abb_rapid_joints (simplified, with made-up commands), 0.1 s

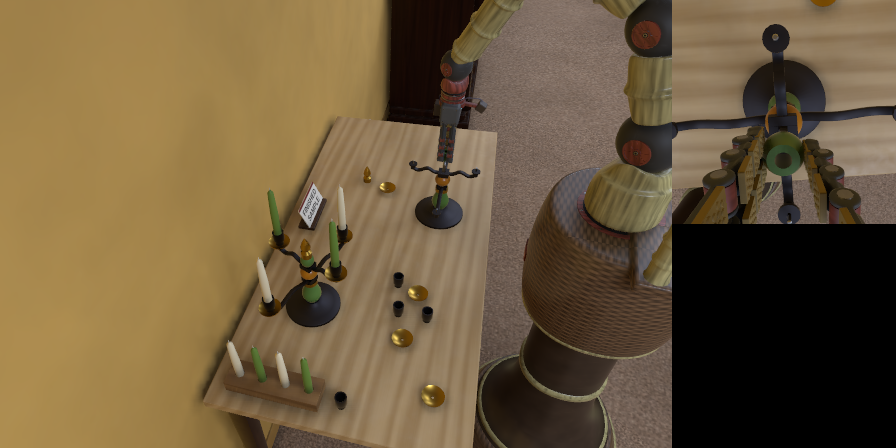R joints 30 17 35 98 0 29 -34, 471 -257 250, 0 0 -100, 6 -100 0, 31. Torso joints 419. Base. Camera 301 1000 1177, 28 -66 -70, -94 -35 -5
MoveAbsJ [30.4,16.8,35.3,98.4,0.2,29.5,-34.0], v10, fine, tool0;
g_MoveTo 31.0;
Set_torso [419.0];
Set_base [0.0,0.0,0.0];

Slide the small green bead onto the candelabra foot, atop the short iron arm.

MoveAbsJ [30.4,17.3,35.6,98.1,0.1,29.0,-33.9], v30, fine, tool0;
g_MoveTo 0.0;
Set_base [0.0,0.1,0.0];
